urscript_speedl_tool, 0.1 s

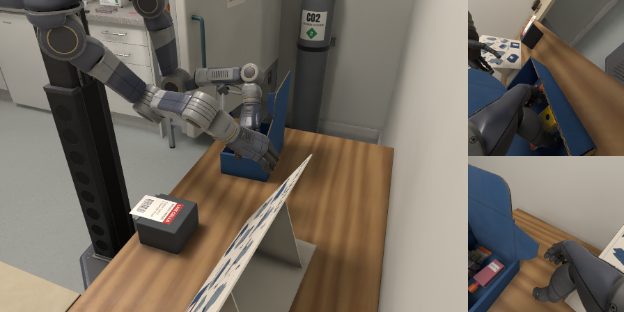R 51 563 831, 7 91 40, 99 0 -17, 65, tips 15 7 124, 21 87 126, 4 87 125, -13 87 122, -28 89 109. L 51 680 1087, 20 98 -4, 32 -3 95, 76, tips 15 -1 125, 21 -92 125, 4 -92 125, -13 -93 121, -27 -93 108. Base. Camera 1507, 0 56 83, 100 1 0

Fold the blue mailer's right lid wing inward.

speedl(in_tool([0.100, 0.011, 0.051, 0.00, 0.00, 0.00]), a=5) # right
rq_move(81) # right
set_thumb([0.000, 0.000, 0.000]) # right
set_index([0.000, 0.000, 0.000]) # right
set_middle([0.000, 0.000, 0.000]) # right
set_ring([0.000, 0.000, 0.000]) # right
set_little([0.000, 0.000, 0.000]) # right
speedl(in_tool([0.023, -0.001, 0.072, 0.00, 0.00, 0.00]), a=5) # left
rq_move(55) # left
set_thumb([0.000, 0.000, 0.000]) # left
set_index([0.000, 0.000, 0.000]) # left
set_middle([0.000, 0.000, 0.000]) # left
set_ring([0.000, 0.000, 0.000]) # left
set_little([0.000, 0.000, 0.000]) # left
set_base([0.000, 0.000, 0.00])
